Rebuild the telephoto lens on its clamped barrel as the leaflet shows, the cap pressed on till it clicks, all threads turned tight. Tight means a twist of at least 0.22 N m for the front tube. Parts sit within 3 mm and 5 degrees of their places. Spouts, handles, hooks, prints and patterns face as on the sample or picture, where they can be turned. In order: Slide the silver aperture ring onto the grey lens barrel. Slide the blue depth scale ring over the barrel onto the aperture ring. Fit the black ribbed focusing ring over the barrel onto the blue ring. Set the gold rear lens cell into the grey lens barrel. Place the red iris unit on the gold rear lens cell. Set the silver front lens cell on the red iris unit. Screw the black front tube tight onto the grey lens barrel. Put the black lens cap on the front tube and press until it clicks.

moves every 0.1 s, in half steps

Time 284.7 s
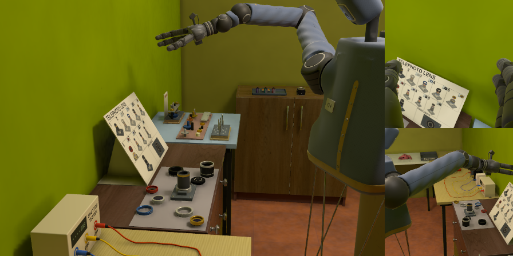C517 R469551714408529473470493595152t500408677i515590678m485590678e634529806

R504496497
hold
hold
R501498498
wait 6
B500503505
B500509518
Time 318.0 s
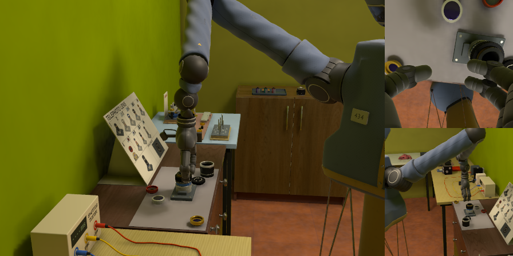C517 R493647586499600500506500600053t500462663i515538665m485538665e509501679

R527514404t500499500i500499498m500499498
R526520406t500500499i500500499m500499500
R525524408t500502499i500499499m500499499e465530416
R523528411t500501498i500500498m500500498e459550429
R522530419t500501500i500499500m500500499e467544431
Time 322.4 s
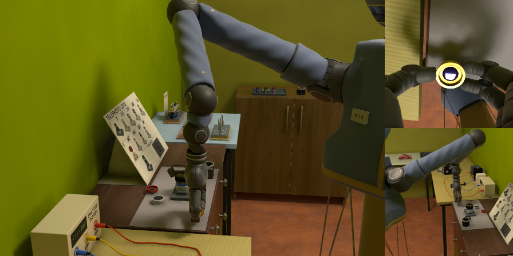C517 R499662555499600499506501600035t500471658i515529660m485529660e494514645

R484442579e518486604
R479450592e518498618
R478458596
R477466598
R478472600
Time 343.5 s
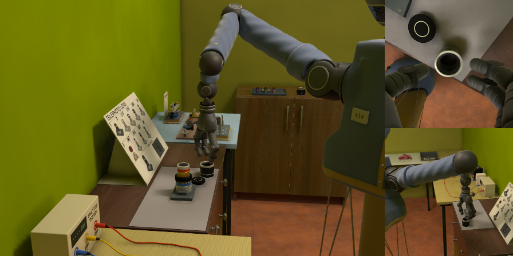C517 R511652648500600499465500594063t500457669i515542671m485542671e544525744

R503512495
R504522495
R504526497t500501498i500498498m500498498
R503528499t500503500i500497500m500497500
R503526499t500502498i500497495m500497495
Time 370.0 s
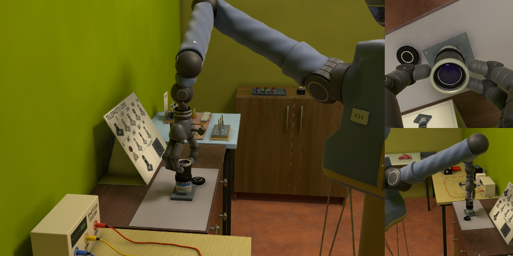C517 R489646607500600499452499412054t500461666i515538664m485538664e514512703

R502498501500402500500t500500497
R500498500500402500500
R501496498500400500500t500498500
R503496499500400500500i500499500
R503496499500400500500e502494496
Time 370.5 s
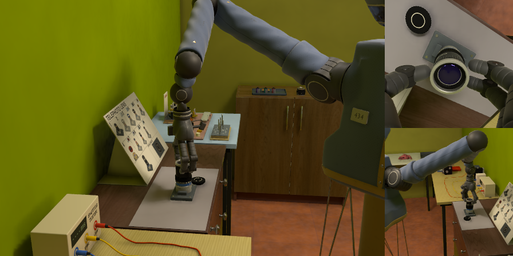C517 R489646607501600499539499408056t500460664i515539666m485539666e514509701

R503496499499400502500
R501498498499400502500
R503496499500398500500
R503496499502398501500
R504496497500398500500
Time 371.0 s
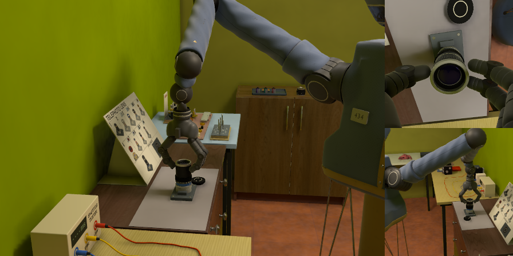C517 R489646607500600500597500476056t500460665i515538666m485539666e515505698

R503498499500400500500
R503498499500400500500
R503496499500400500500
R504496500500400500500e502496496
R504498500500400500500
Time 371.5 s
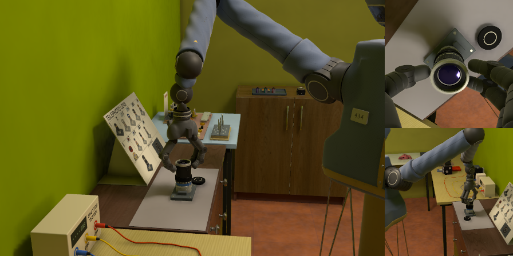C517 R489646607500600500578500562056t500460665i515538666m485539666e517500695

R504498500498400499500t500501499i500498498m500498498
R504496497498412499500t500505494i500495494m500495494
R503496499499432502500m500495495
R503496499499460502500i500496496m500496497
R504498500500484500500t500499502i500501500m500496499
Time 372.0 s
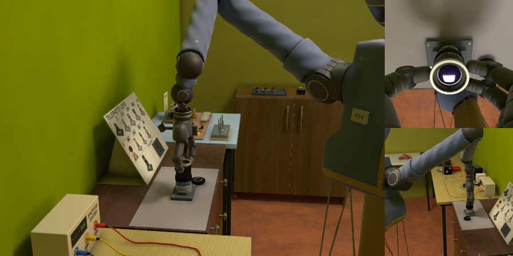C517 R489646607500600499521501598048t500464659i515534661m485534661e518498693

R503498499500512500500t500501504i500498500m500499500
R503498499500538500500t500507502i500495499m500496499
R502498501500564500500t500512497i500491497m500493497
R502496501500584500500t500511496m500492497
R502496501502596501500t500512493i500489496m500490496
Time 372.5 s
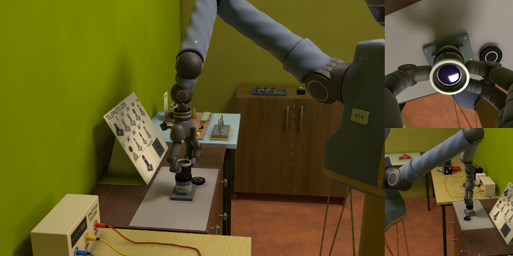C517 R489647607500600499558501581045t500465662i515533661m485532660e517500695

R502496501502598501500t500512492
R502496501500600500500t500512492m500491497
R502494501499600502500i500491497
R502494501499598502500
R502494501500598500500
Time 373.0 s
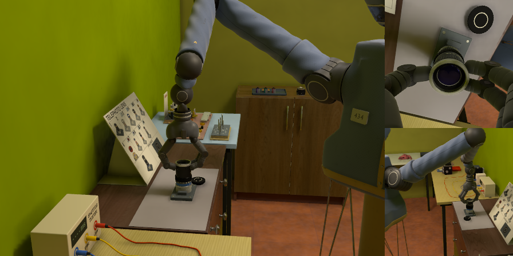C517 R489647607500600499600500505044t500465661i515532660m485531660e516504697

R502494501500598500500
R502494501501598503500e493524514
R504494502501598503500
R504494502502598501500
R504494502500600500500
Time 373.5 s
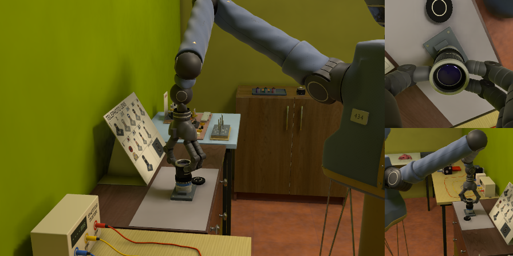C517 R489647607501600499567499425044t500465660i515532660m485531660e514508700

R504494502501600503500
R504494502501598503500
R504494500502598501500
R504494500500598500500
R506494501500594500500e495520511
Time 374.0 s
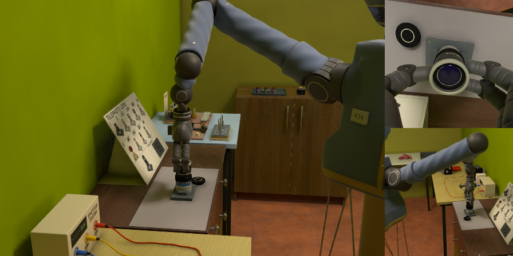C517 R489647607500600499483499401044t500465660i515532660m485531660e514512702

R506494501502580501500
R504494500502562501500
R504494500502544501500
R504494500500534500500
R502494501500526500500
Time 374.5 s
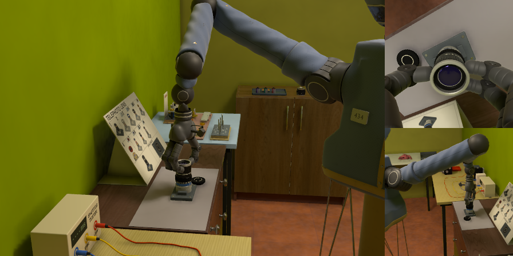C517 R489647607500600499437499423044t500466659i515532660m485533660e513513703

R502494501500518500500
hold
hold
R502494501500504500500t500510495i500492497m500490497
R502496501t500505498i500496499m500495499
Rt500499500i500500501m500499500
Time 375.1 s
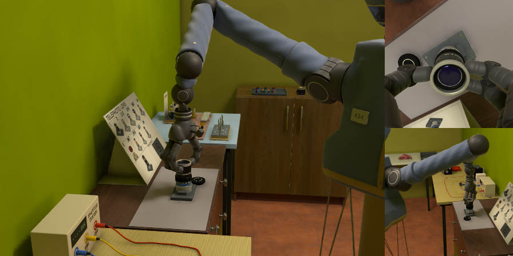C517 R489647607500600499431499427045t500466659i515532660m485533660e513514704

Rt500499500i500502500m500501500
R502496501t500497500i500503500m500503502
R502494501t500497501i500504502m500504504
R503490499t500494507i500504507m500504508
R503480499t500495508i500505509m500505508
